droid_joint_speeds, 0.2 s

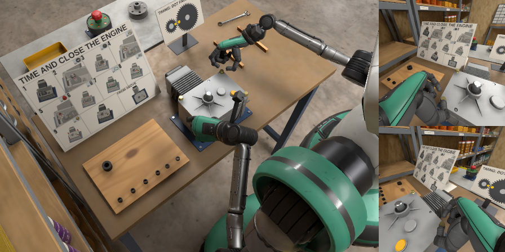R joints 33 29 -30 80 77 -65 -3, 515 -96 1023, -30 49 -82, 87 50 -1, 11, tips 17 28 106, 18 65 107, 7 44 74, -10 40 66, -21 39 59. L joints -6 25 -36 131 -22 -79 100, 393 91 1024, 41 -40 -82, -71 -71 0, 11, tips 17 -28 107, 17 -66 108, 6 -43 74, -10 -40 66, -21 -39 60. Torso joints 436. Base. Camera 5 471 1926, 39 -32 -87, -63 -78 0

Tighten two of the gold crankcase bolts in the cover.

[-0.03, -0.04, -0.01, -0.10, 0.01, 0.06, -0.11, 0.88, 0.000, 0.000, 0.000, 0.000, 0.000, 0.000, 0.000, 0.000, 0.000, 0.000, 0.000, 0.000, 0.000, 0.000, 0.000, -0.07, 0.01, -0.03, -0.09, -0.07, 0.12, 0.08, 0.89, 0.000, 0.000, 0.000, 0.000, 0.000, 0.000, 0.000, 0.000, 0.000, 0.000, 0.000, 0.000, 0.000, 0.000, 0.000, 0.000, 0.000, 0.000, 0.00]
